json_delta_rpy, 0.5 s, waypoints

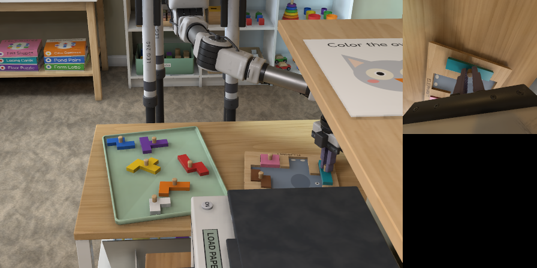R 742 416 44, 0 0 -100, 87 50 0, 12. Base. Camera 2071 99 903, -87 -2 -50, -3 100 1

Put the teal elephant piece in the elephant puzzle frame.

{"arm": {"position": {"x": 0.0, "y": 0.0, "z": -4.8}, "rotation": {"roll": 0.0, "pitch": 0.0, "yaw": -0.5}, "grip": 0.00}, "base": {"forward": -0.6, "left": 0.2, "turn_left": 0.0}}
